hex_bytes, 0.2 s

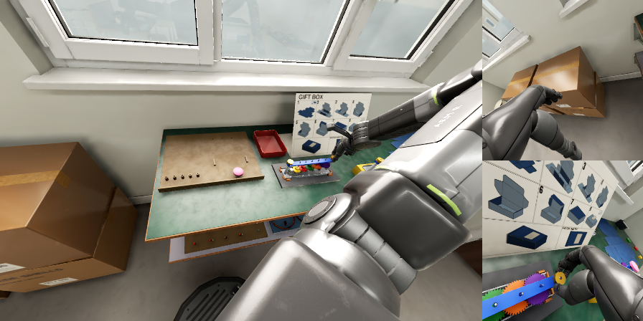R 460 463 487, 0 100 0, 55 0 83, 16, tips 14 32 124, 25 63 126, 6 62 125, -10 43 56, -22 42 51. L -447 310 16, 0 100 0, 71 0 -70, 96, tips 15 12 123, 21 -106 124, 4 -106 125, -13 -107 122, -28 -104 102. Base. Head -46 41. Camera 558, 8 73 68, 99 -10 0

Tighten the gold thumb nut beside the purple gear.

7FC7FF8048038048A9FE5800800800800800800800800800800800800800800800800800800800800800000800800800800800800800800800800800800800800800800800800800800
